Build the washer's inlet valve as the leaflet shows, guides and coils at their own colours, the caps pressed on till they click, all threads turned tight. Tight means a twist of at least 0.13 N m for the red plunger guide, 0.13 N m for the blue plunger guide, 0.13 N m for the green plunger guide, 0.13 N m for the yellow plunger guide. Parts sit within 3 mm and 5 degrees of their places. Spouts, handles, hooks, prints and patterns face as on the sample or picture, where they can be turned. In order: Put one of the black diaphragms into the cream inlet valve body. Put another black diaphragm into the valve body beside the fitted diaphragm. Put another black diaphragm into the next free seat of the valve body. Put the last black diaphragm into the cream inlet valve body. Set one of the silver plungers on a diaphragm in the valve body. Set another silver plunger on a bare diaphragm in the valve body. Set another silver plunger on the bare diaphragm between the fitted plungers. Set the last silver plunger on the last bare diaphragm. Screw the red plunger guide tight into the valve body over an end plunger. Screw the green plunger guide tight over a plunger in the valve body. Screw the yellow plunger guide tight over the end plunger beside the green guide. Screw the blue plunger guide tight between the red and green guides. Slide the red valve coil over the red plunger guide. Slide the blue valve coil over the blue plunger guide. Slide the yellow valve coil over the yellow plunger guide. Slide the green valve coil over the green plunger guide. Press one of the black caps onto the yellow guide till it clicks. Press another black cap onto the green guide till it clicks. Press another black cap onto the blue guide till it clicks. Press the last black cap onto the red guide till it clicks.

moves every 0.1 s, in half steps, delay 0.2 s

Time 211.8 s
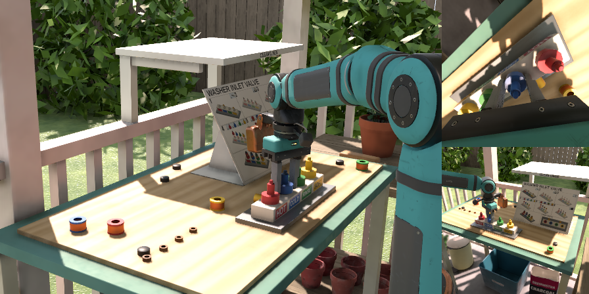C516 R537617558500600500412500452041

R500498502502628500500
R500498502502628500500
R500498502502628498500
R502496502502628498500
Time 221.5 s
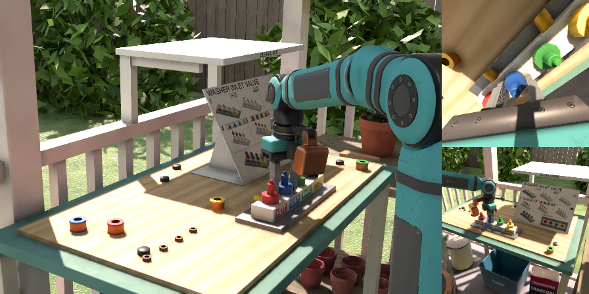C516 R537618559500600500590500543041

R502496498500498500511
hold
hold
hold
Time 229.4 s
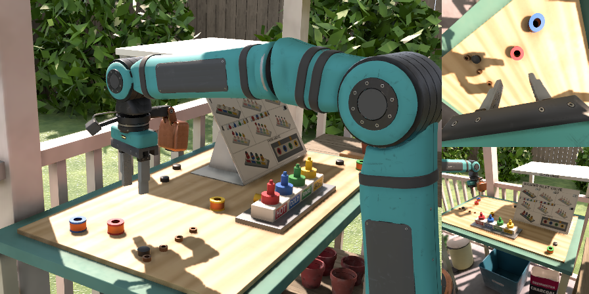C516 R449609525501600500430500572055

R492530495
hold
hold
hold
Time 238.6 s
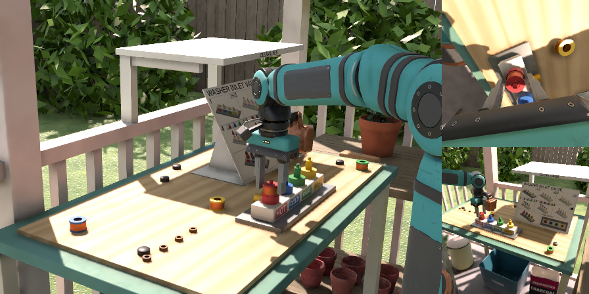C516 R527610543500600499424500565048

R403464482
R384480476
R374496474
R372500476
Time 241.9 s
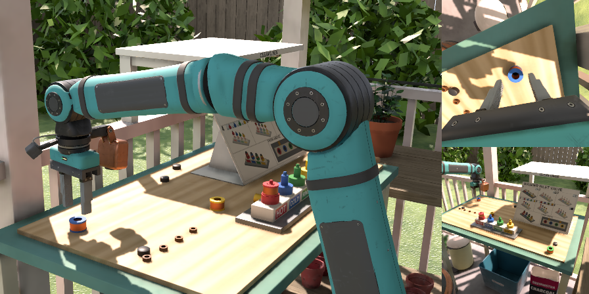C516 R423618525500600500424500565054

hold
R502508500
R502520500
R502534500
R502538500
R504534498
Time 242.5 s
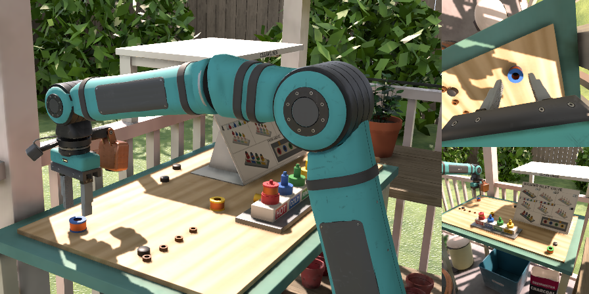C516 R423620525500600500424500565054

R504524498
R502512500
R502506500
hold
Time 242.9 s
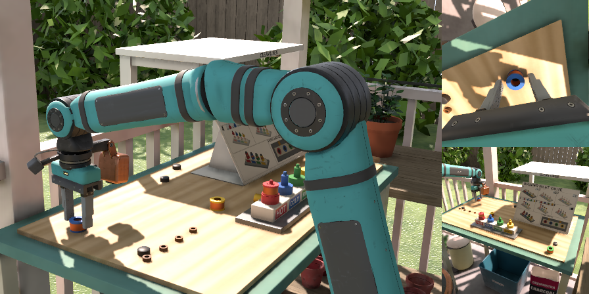C516 R423626525500600500424500565054

hold
R502496498500500500479
hold
hold
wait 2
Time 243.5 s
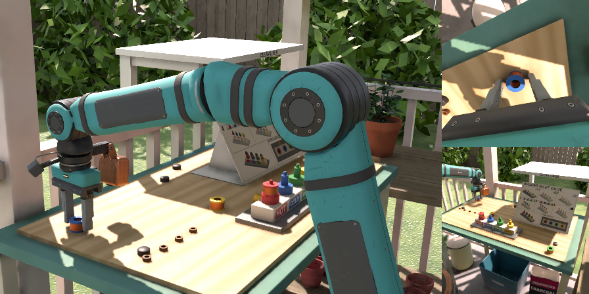C516 R423627525500600500424500565054

hold
hold
hold
R502498500500500500496
hold
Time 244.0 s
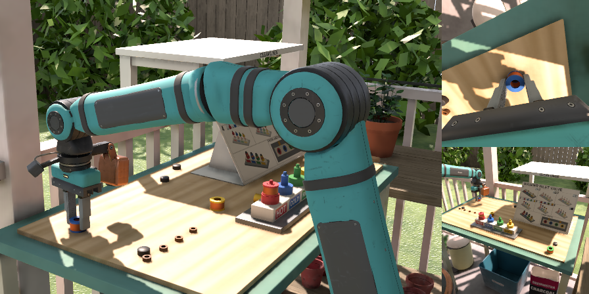C516 R423627525500600500424501565035

hold
R504478500
R508456501
R526428506
R547412512
R575412520
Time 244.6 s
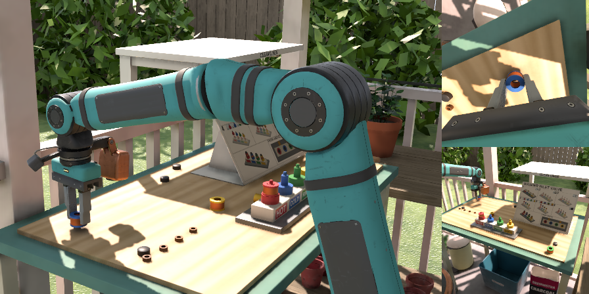C516 R424623526500600499424501565035

R592424526
R604438531
R610448533
R614458533
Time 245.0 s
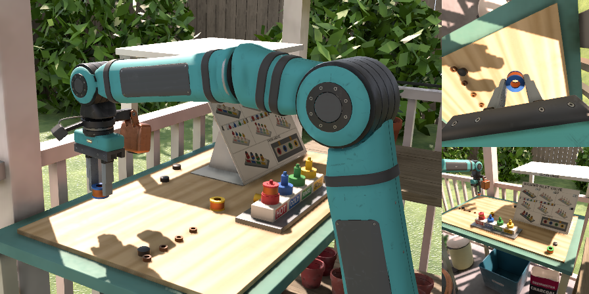C516 R437608530500600499424500565035

R616466533
R618472534
R618476534
R620480534
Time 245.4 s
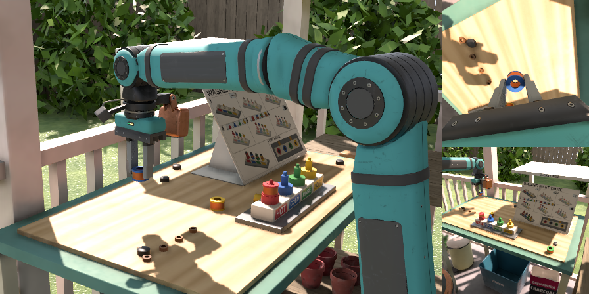C516 R458601536500600499424500565035

R620482534
R620484534
R620486534
R620488534
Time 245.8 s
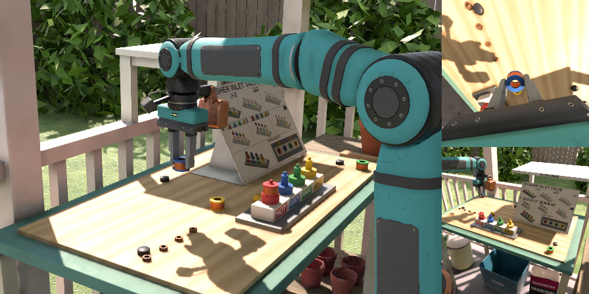C516 R480597542500600499424500565035

R620490534502500500500
R618490534
R618490534
R620490534
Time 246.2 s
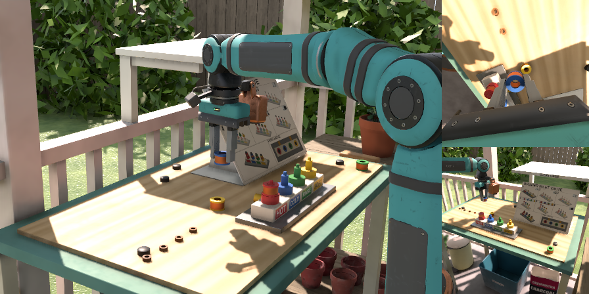C516 R503596549499600499424500565035

R619494536
R614500533
R604508531
R573522520
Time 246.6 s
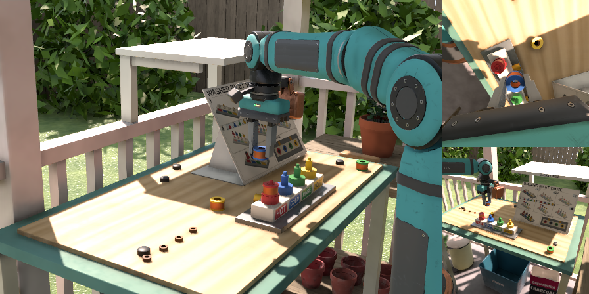C516 R525594555499600500424499565035

R541530511
R514524503
hold
hold
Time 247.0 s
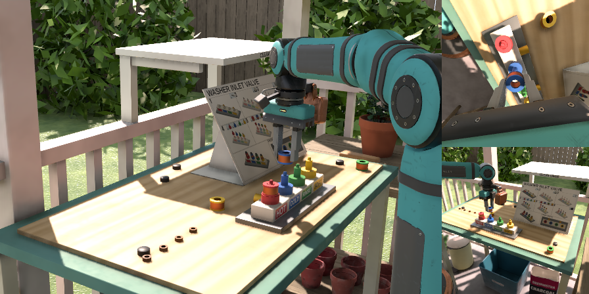C516 R537599559499600500424500565035

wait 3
R498498498
hold
R498500498
hold
hold
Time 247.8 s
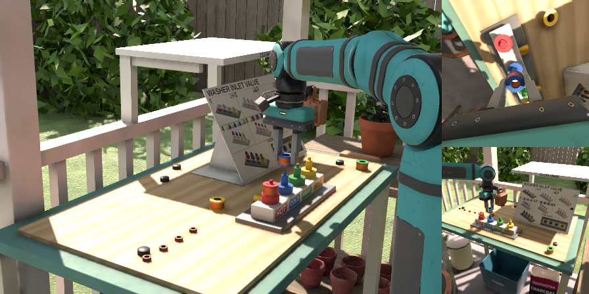C516 R537599559500600500424500565035

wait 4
R500508496
R500520496
R500526498
R500524498
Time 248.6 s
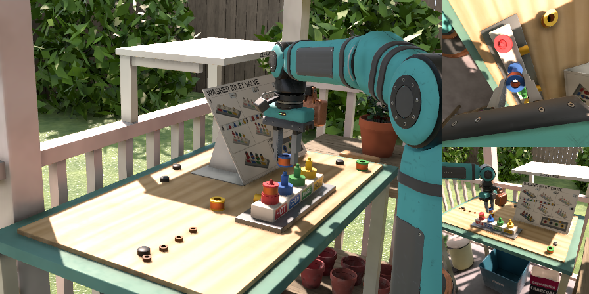C516 R537600559500600500424500565035

R500522498
R500520498
R500522498
R500526498
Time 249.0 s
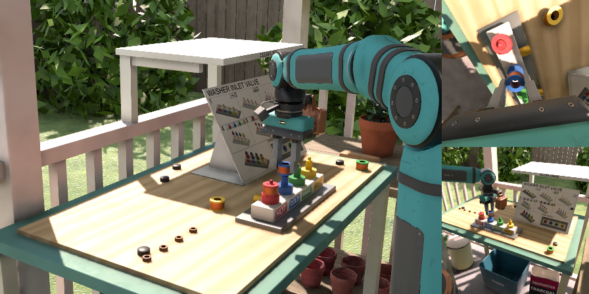C516 R537605559500600500424500565035

R500526496
R500520498
R500510498
hold
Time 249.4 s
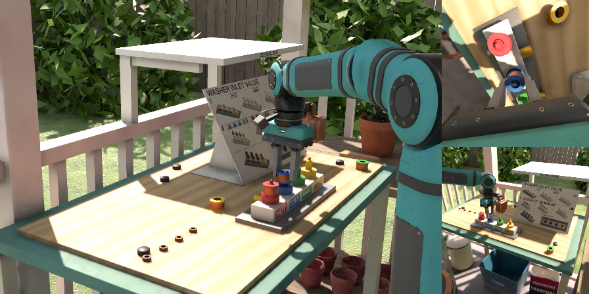C516 R537610559500600500424500565035

hold
R500498498500500500513
hold
hold
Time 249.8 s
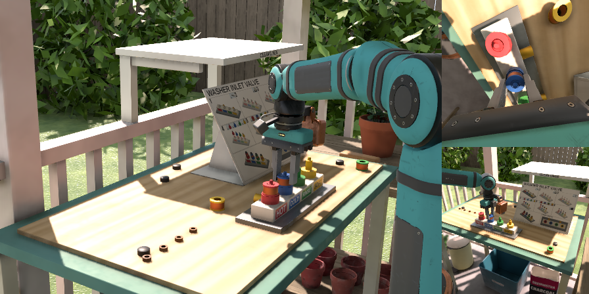C516 R537612559500600500424500565035

hold
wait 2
R498476498
R494456498
R470446496
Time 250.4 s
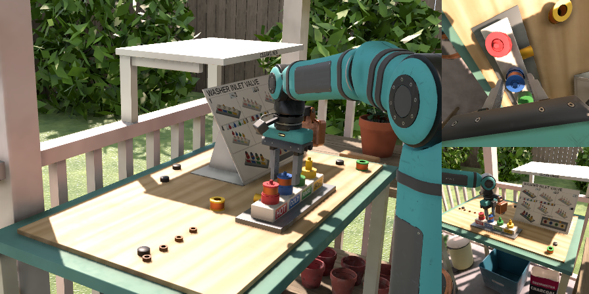C516 R537612559500600500424500565048

R440454495500500500506
R406472496
R386492497
R374508496
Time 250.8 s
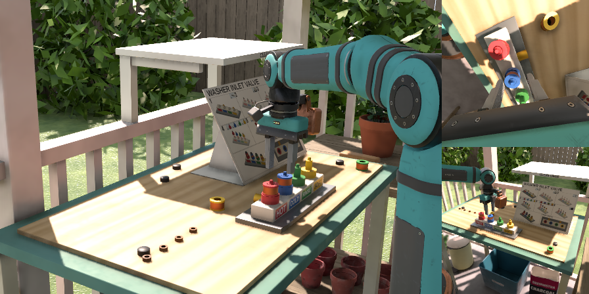C516 R532604559500600500424500565053

R376520494
R390540495
R412560495
R446566496
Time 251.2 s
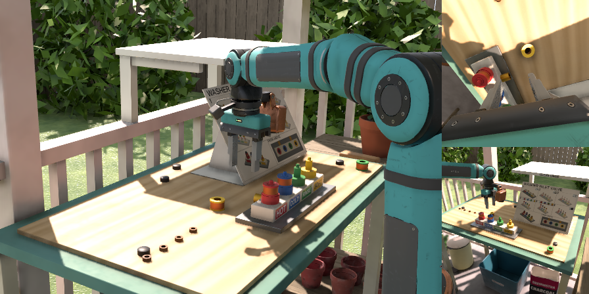C516 R510605558500600500424501565054

R474556498
R494534498
hold
hold
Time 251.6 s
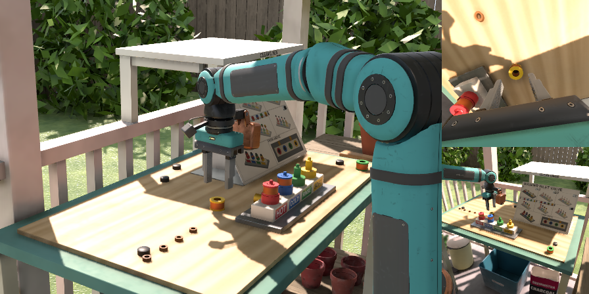C516 R497617558500600500424500565054

hold
hold
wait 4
R502510498
R502522500
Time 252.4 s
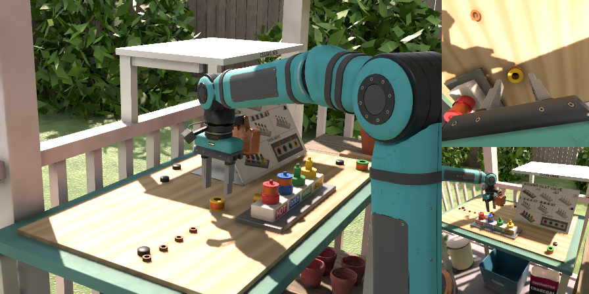C516 R497618558500600500424500565054

R502534500
R502538500
R502534498
R500524498
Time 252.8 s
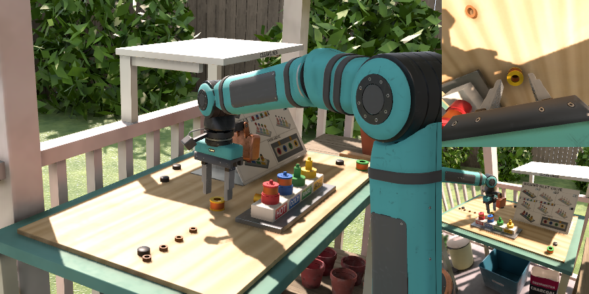C516 R498623558500600500424500565054

R500514498
hold
hold
hold
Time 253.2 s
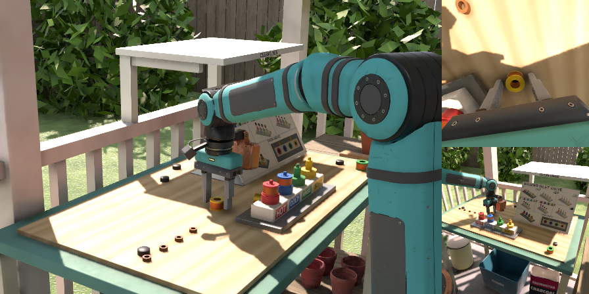C516 R498628558500600500424500565054

R500498498500500500478
hold
hold
hold
hold
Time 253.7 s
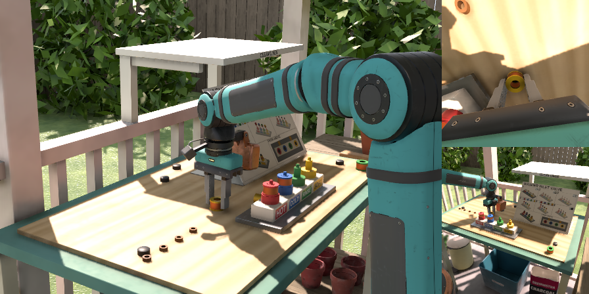C516 R498628558500600500424500565035

hold
R502480498
R504458500
R517430507
R535414517
R556408529
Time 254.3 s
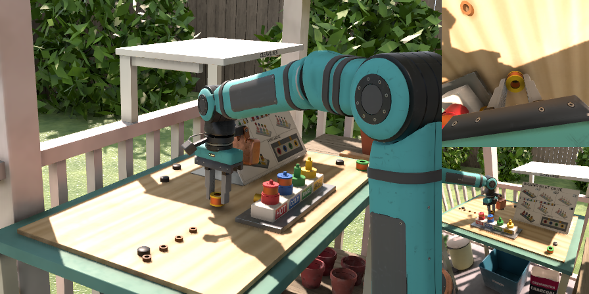C516 R498623558500600500424500565035

R569414536
R581426541
R589436545
R594448550
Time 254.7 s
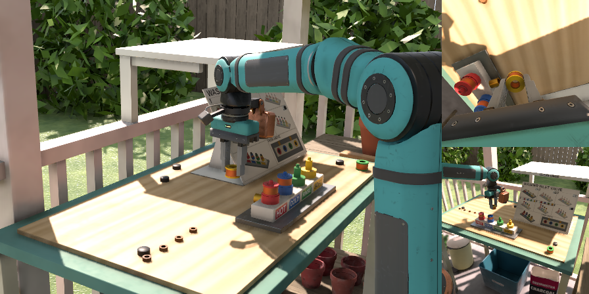C516 R508607564500600500424500565035

R598458552
R602470552
R604476553
R604482555
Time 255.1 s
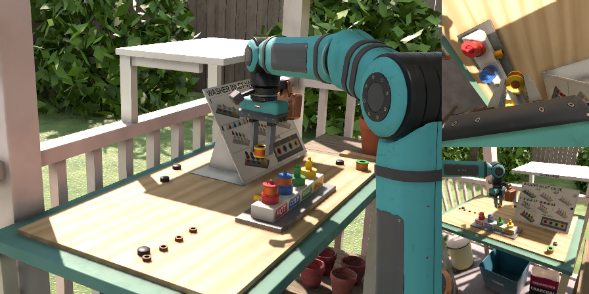C516 R526598574499600499424500565035

R602488554
R598494550
R589502543
R562518531
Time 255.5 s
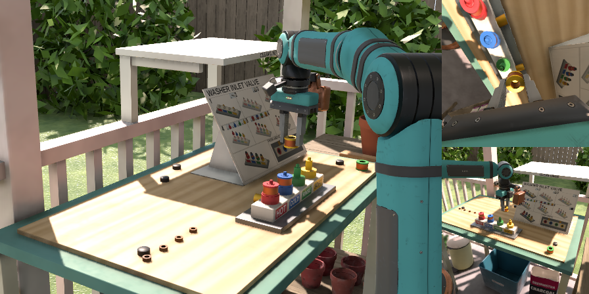C516 R546595584499600499424500565035

R533528517
R510522503
hold
hold
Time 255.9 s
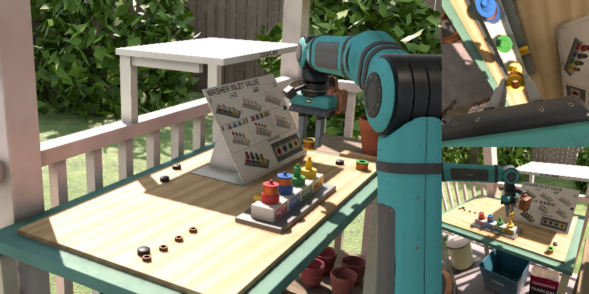C516 R556599590499600499424500565035

hold
R500496498
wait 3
R498510498
R498522496
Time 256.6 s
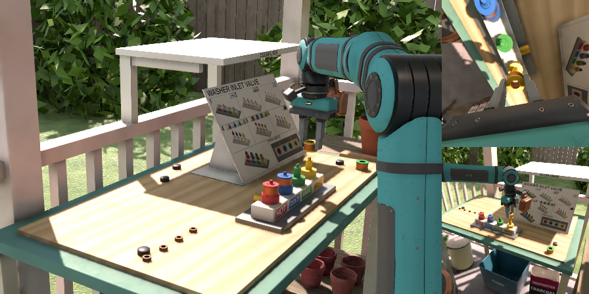C516 R557600590500600499424500565035

R498528496
R498524496
R498522498
R498520498
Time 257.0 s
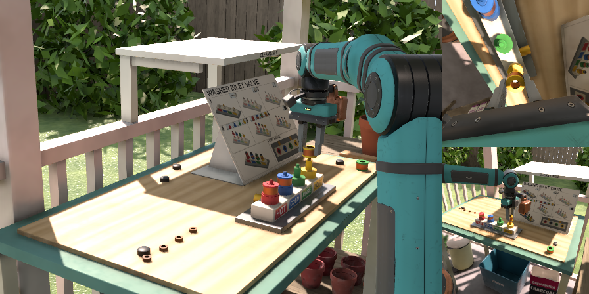C516 R557604590500600499424500565035

R498522498
R500524496
R500524498
R500520498
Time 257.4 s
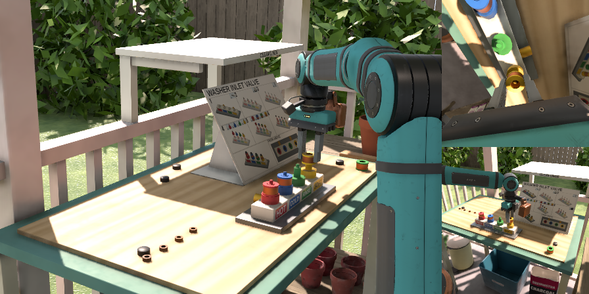C516 R556609590500600499424500565035

hold
hold
hold
R498498498500500500513
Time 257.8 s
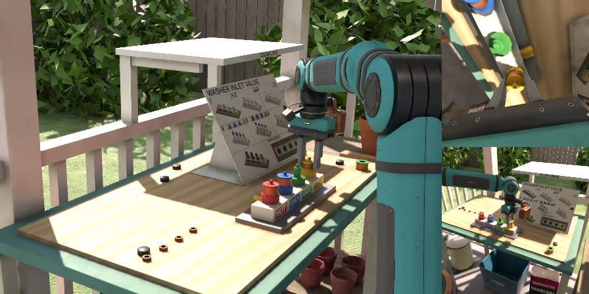C516 R556612590500600499424500565035

hold
hold
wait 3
R500480496
R502460500
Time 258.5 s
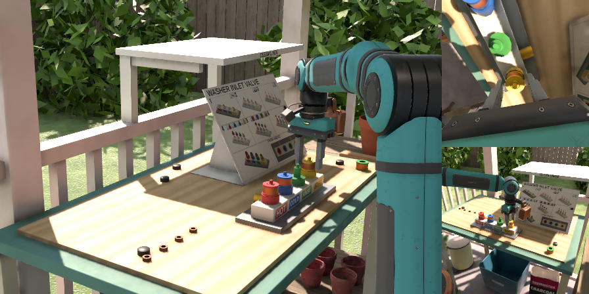C516 R556612590500600499424500565048

R515444513
R532442531502500500506
R556460555
R571478570
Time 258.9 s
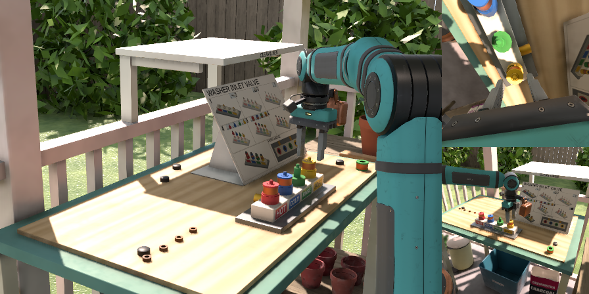C516 R558605591500600500424500565048

R580496581
R582502583
R582504583
R582506581
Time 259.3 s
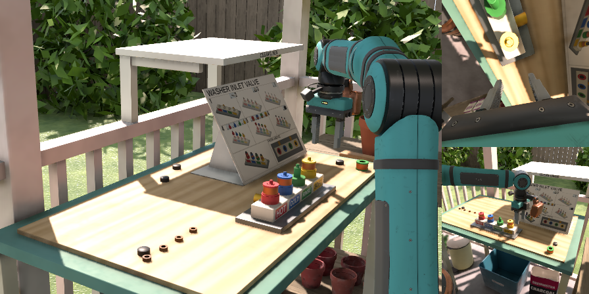C516 R573602607499600500424500565054

R582510581500500498500
R580516581
R578524581
R576530576
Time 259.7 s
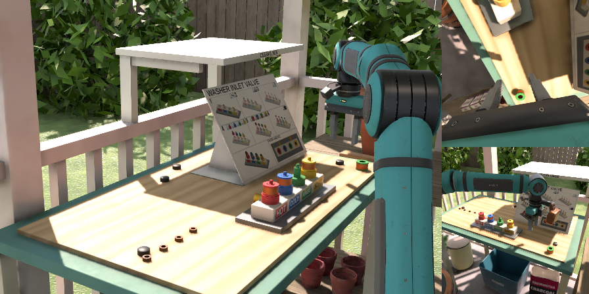C516 R587604621500600500424500565054

R571540570
R561548561
R541550541
R520542520
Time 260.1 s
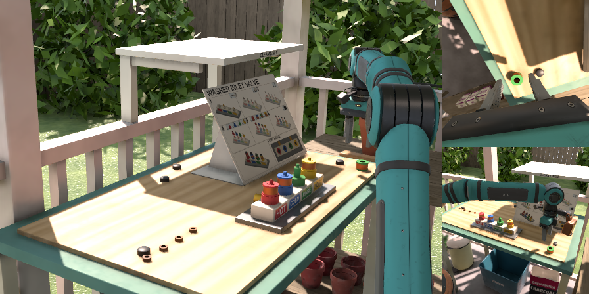C516 R601611635500600499424500565054

R508524503
R502508498
hold
hold
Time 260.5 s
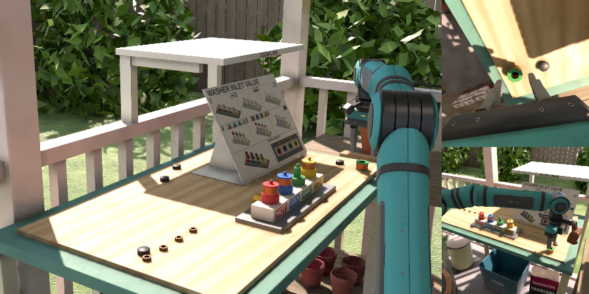C516 R605618639500600500424500565054

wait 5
R498494496
hold
hold
R500498498
hold
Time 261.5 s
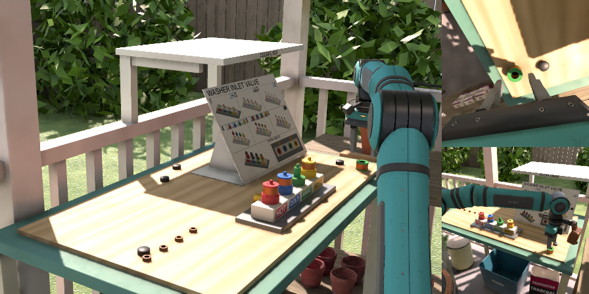C516 R605618639500600500424500565054

hold
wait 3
R498506496
R498520496
R498532496
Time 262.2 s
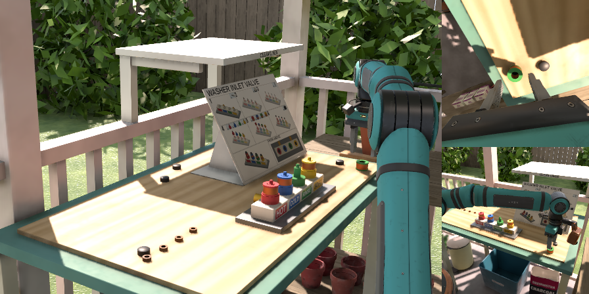C516 R605618640500600500424500565054

R500536496
R500532496
R500524496
R498514498
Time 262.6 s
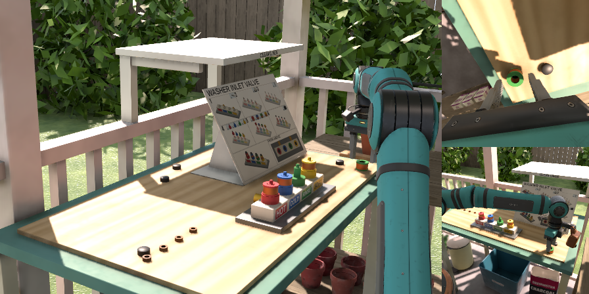C516 R605624639500600500424500565054

hold
R500498498
R500496496500500500479
hold
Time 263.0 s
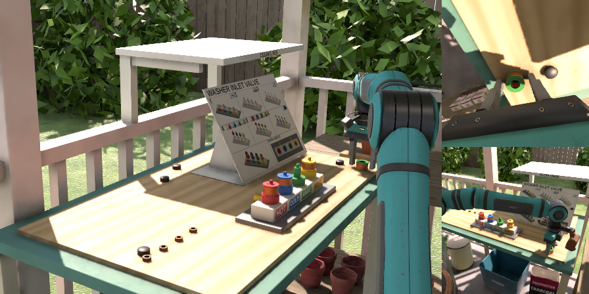C516 R605627639500600500424500565054

hold
hold
hold
R500498498500500500497
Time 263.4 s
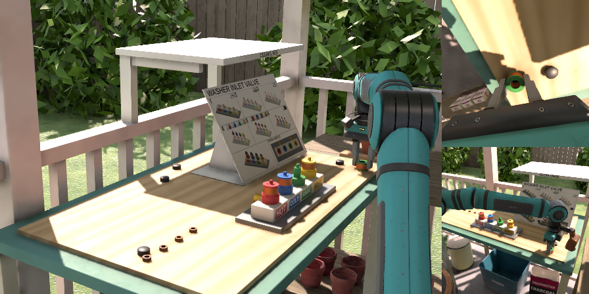C516 R605627639500600500424500565035

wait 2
R498476498
R495454494
R482422478502500500500
R467406459
R449402440
R438414429
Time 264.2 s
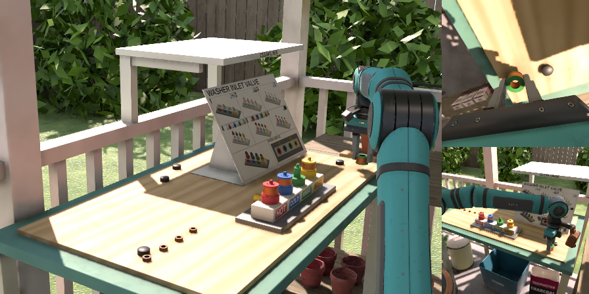C516 R604621638500600500424500565035

R428430418
R425444412
R419454407
R417462405
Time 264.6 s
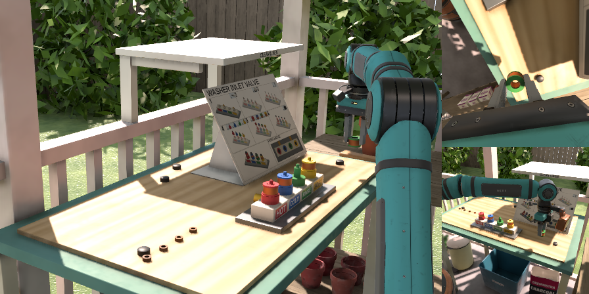C516 R591604624500600500424500565035

R415470405
R416476403
R416480403
R416482403
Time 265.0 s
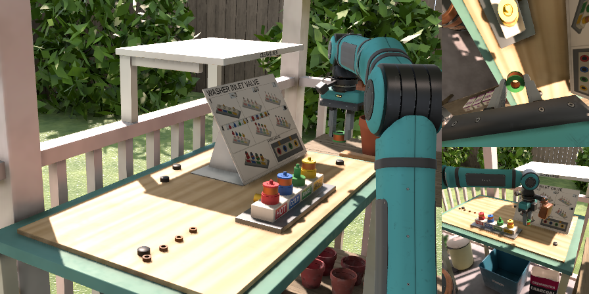C516 R576597607500600500424500565035

R416484403
R416488403
R417494405
R425502412
